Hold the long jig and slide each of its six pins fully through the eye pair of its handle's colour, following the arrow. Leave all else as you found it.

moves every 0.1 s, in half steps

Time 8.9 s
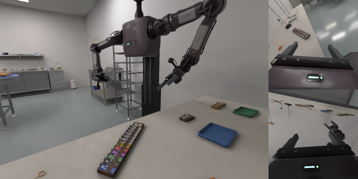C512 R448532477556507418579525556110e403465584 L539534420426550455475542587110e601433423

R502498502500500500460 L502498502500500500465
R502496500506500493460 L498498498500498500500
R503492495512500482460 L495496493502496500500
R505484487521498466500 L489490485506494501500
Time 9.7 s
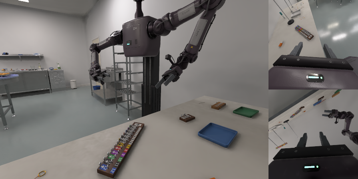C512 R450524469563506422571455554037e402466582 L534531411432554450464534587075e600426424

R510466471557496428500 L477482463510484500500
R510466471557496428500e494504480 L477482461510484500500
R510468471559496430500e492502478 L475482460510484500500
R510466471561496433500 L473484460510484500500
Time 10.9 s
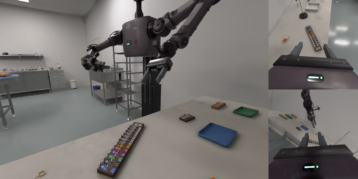C512 R457503448579503438448448432032e400471567 L515520381451564440431514571075e600417429

R513466468573494443500 L468482457508482502500
R512466470573492443500 L468480457508482502500
R512468470572492445500 L468480457508482502500
R513468468574494448500 L466482454508482502500
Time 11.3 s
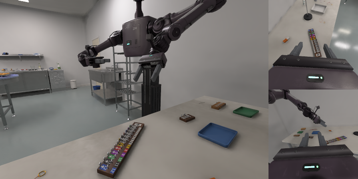C512 R460496440583502445445517418032e401475559 L508516371459567438421508561075e601425426

R513466468575492450500 L464482454506482501500
R515466468575492450500e506510448 L464482454505482503500
R515466468577492450500e507506446 L464482454505480503500
R513466468579492453500 L462482454506480501500
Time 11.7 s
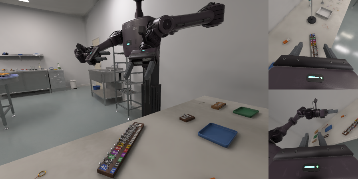C512 R463489432587501451468577445032e402478548 L500512359466569436413504549075e599445420

R513466468579492455500 L460482453506482501500
R512470470571492459500 L462484456504484503500
R511474476562492466500 L466486465502484502500
R511478484550494475500 L475488474502488500500
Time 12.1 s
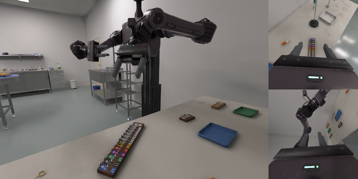C512 R466483425590500457496600492032e406480536 L491510349473570434408500538075e586465415

R508484489534496482500 L481490484502492500500
R505488497518498489500 L489492492
hold
hold
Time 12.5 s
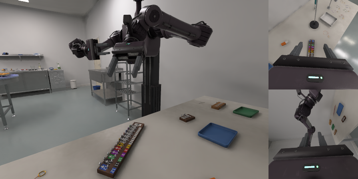C512 R467481424591500458502600505032e407480533 L490509347475571434407500536075e581469413

hold
hold
R500500502
R500498502500500500500
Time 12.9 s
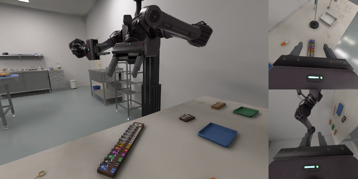C512 R467481423591500458502600505032e407480533 L490509347475571434407500536075e581469413

L501496506
R501498504
hold
hold
hold
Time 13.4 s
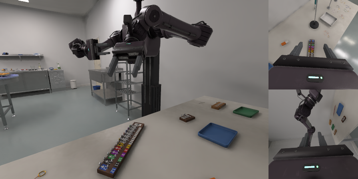C512 R467481423591500458502600505032e407480532 L490508347475571434407500536075e581469413

R499502504 L501500504
R499510504e499506496 L501510504e496512497
R501522504e499520496 L501522504e495526497
R501534504e499532496 L500532502e494540499
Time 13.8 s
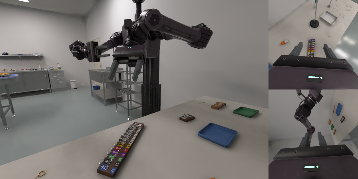C512 R467485424591500458502600505032e407482533 L490512347475571434407500536075e581471413

R500542502e501538496 L500540502e494544499
R500550502e501542494 L501550504e498546500
R501548504e503542495 L501546504e498548500
R501542504e501540496 L499540504e496546499
